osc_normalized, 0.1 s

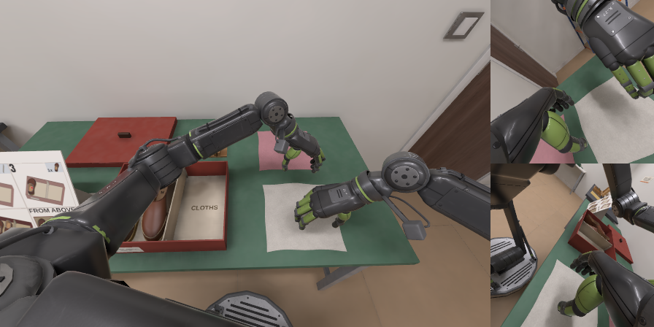R 347 -111 140, -1 0 -100, -24 97 0, 70, tips 15 5 124, 21 90 126, 4 90 125, -13 90 122, -28 91 109. L 503 -49 160, -1 -1 -100, -22 97 -1, 70, tips 15 -4 124, 21 -89 126, 4 -89 125, -12 -90 122, -27 -89 109. Base. Head 14 49. Camera 100 18 619, 63 16 -76, 25 -97 0

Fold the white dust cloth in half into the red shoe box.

[-0.001, -0.002, 0.000, 0.000, 0.000, 0.000, -0.45, 0.000, 0.000, 0.000, 0.000, 0.000, 0.000, 0.000, 0.000, 0.000, 0.000, 0.000, 0.000, 0.000, 0.000, 0.000, 0.024, -0.038, -0.035, 0.000, 0.000, 0.000, -0.46, 0.000, 0.000, 0.000, 0.000, 0.000, 0.000, 0.000, 0.000, 0.000, 0.000, 0.000, 0.000, 0.000, 0.000, 0.000, 0.000, 0.000, 0.000, 0.000, 0.000]
